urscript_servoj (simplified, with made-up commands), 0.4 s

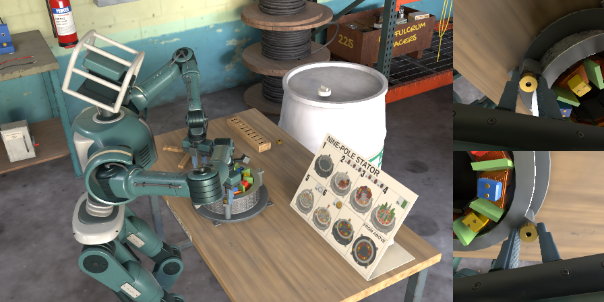R joints 104 35 -106 116 -83 78 -139, 387 -108 97, 0 -1 -100, 61 -80 0, 27. L joints 116 32 -117 131 100 -67 150, 311 104 97, 0 1 -100, 86 -52 -1, 25. Torso joints 383. Base. Camera 279 -1450 1130, 7 85 -53, 99 -12 -5
right: servoj([1.8100, 0.6089, -1.8526, 2.0185, -1.4510, 1.3650, -2.4233])
right: rq_move(193)
left: servoj([2.0327, 0.5645, -2.0485, 2.2821, 1.7447, -1.1683, 2.6165])
left: rq_move(197)
set_torso([0.383])
set_base([0.000, 0.000, 0.0000])

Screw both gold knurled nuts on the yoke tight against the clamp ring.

right: servoj([1.8096, 0.6106, -1.8527, 2.0180, -1.4513, 1.3652, -2.3623])
right: rq_move(255)
left: servoj([2.0268, 0.5610, -2.0415, 2.2812, 1.7381, -1.1746, 2.5567])
left: rq_move(255)
set_base([0.000, 0.000, -0.0001])
